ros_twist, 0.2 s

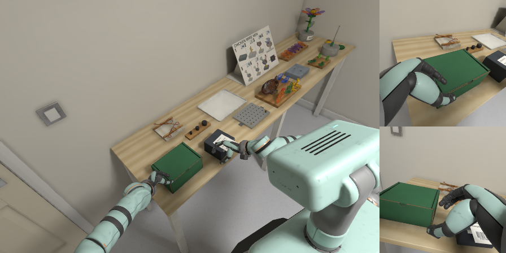R 493 -33 951, 14 62 -77, 98 2 20, 45, tips 12 11 104, 17 67 105, 4 71 105. L 511 193 939, -7 -76 -65, -98 -7 19, 13, tips 13 -22 105, 13 -57 106, 5 -36 63. Base. Camera 36 284 1698, 65 -28 -71, -47 -88 -8

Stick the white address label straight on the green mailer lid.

right_twist: {linear: {x: 0.019, y: -0.108, z: 0.019}, angular: {x: -0.36, y: -0.58, z: -0.05}}
right_gripper: {position: 0.038}
right_thumb: {thumb_x: 0.001, thumb_y: 0.000, thumb_z: 0.000}
right_index: {index_x: 0.000, index_y: -0.019, index_z: 0.000}
right_middle: {middle_x: 0.000, middle_y: -0.003, middle_z: -0.001}
left_twist: {linear: {x: 0.076, y: 0.024, z: 0.010}, angular: {x: 0.02, y: 0.21, z: 0.15}}
left_gripper: {position: 0.007}
left_thumb: {thumb_x: 0.000, thumb_y: -0.034, thumb_z: 0.004}
left_index: {index_x: 0.000, index_y: 0.032, index_z: 0.005}
left_middle: {middle_x: 0.000, middle_y: -0.005, middle_z: -0.001}
cmd_vel: {linear: {x: 0.000, y: 0.000}, angular: {z: 0.00}}
